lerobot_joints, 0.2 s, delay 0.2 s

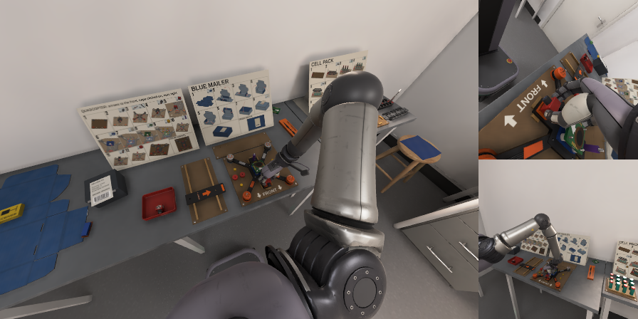R joints 125 31 -16 103 -141 46 20, 368 -263 42, 2 0 -100, -1 100 0, 23, tips 13 22 104, 19 58 105, 5 57 105, -9 36 47. Torso joints 813. Base. Head -22 55. Camera 118 -29 665, 53 -21 -82, -38 -93 0
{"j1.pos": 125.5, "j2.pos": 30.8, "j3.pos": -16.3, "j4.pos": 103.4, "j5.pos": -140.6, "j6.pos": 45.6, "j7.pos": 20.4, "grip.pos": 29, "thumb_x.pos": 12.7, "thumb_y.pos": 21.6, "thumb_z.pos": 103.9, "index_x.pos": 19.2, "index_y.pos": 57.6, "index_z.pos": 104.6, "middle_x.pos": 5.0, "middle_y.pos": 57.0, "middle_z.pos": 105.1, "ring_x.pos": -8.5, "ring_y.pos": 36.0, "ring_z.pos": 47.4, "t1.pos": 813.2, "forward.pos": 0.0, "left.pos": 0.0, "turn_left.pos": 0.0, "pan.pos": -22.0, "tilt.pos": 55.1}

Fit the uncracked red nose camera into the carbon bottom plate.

{"j1.pos": 124.6, "j2.pos": 31.1, "j3.pos": -15.9, "j4.pos": 102.9, "j5.pos": -140.4, "j6.pos": 45.4, "j7.pos": 20.1, "grip.pos": 10, "thumb_x.pos": 13.2, "thumb_y.pos": 36.6, "thumb_z.pos": 99.8, "index_x.pos": 18.6, "index_y.pos": 51.6, "index_z.pos": 103.1, "middle_x.pos": 5.3, "middle_y.pos": 48.8, "middle_z.pos": 102.3, "ring_x.pos": -8.5, "ring_y.pos": 35.2, "ring_z.pos": 48.0, "t1.pos": 813.2, "forward.pos": 0.1, "left.pos": 0.1, "turn_left.pos": 0.0, "pan.pos": -22.0, "tilt.pos": 55.1}
